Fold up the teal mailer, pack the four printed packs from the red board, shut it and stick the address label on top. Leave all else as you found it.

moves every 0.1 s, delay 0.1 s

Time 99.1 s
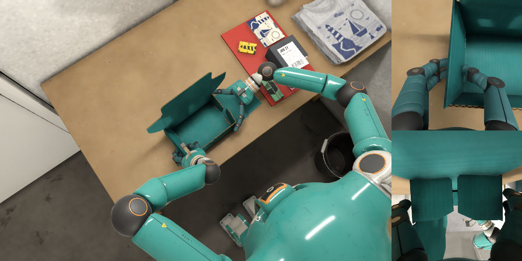C575 R527768337431547445562500422126t500408633i512588637m488592635e635728340 L490768298462581545577500564018t500516643i512481645m488480645e464671242

R532489518506505491500m500502499
R528489514506506492500t500497498m500502499
R519492509504505494500m500502499
R509496504
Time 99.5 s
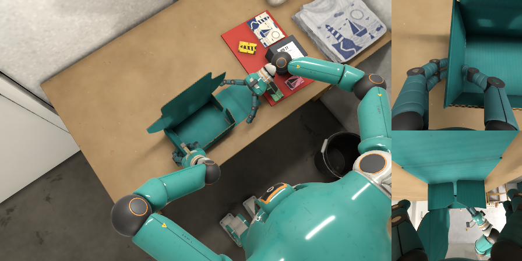C575 R541763345435561455557500418126t500406633i512594634m488593634e647715343 L490768298462581545577500564018t500516643i512481645m488480645e464671242

hold
hold
R500493496501498500500t500503503i500496503m500497502
R500485491501497499500t500512509i500488509m500489508
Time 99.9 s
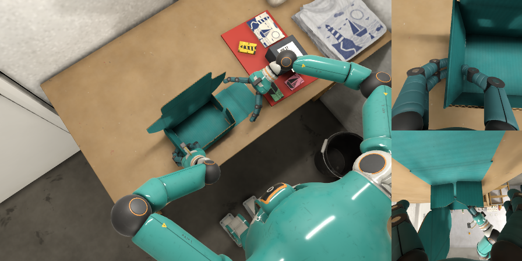C575 R542763346435562456556500417126t500405632i512594634m488594634e648714343 L490768298462581545577500564018t500515643i512481645m488480645e464671242

R501482490502497498500t500513509
R500482489502496498500t500514509i500487508m500489507
R499482489501496498500t500512507i500485507m500485507
R497483489501497498500t500510505i500486505m500486506
